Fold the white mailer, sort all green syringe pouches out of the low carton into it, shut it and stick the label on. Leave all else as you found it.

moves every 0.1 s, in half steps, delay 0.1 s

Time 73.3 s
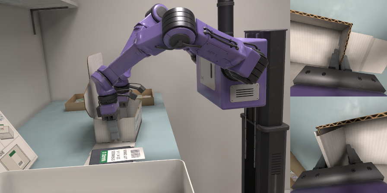C513 R470593562502597522492522403050e512484596 L466592499510600499492500400008e520500455

hold
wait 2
L496514498
L494514499
hold
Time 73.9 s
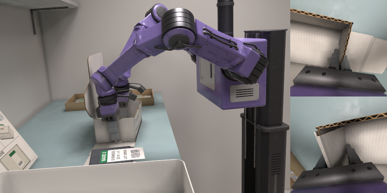C513 R470593562502597522492522403050e512484596 L465593499510600499492500400007e520500455

R496504500500500500472
hold
hold
hold
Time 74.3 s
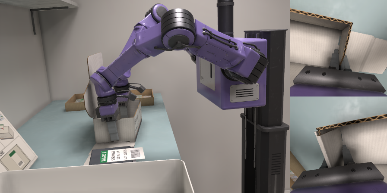C513 R470593562501598521492521403027e512484596 L465593499510599499492500400007e520500455

R498504502
hold
R498504502506500497496
hold
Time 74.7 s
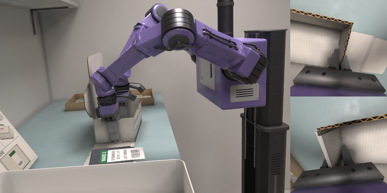C513 R470593562501598520492520402025e512484597 L465593499510599499492500400007e520500455

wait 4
R498512502
R498520502
R498530502
R498536502
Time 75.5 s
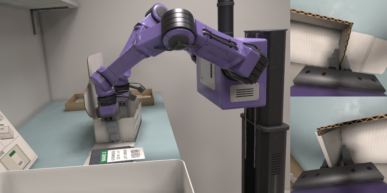C513 R470593562501598520492520402025e512484597 L465593499510599499492500400007e520500455

R498538502
R498534502506500499500
R498526498494498501500
R497518494482498500490e492502535
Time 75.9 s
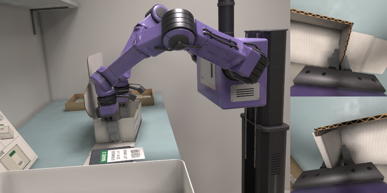C513 R470594562502598520492520402026e512485596 L465593499510599499492500400007e519501456

R497516490472498501500e490502557
R497516488468500502490
R497516492478500502482
hold
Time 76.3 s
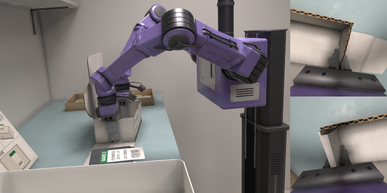C513 R470594560500600505492505400016e511485605 L465593499510600499492500400007e520500455

hold
hold
hold
L498512498500500498533
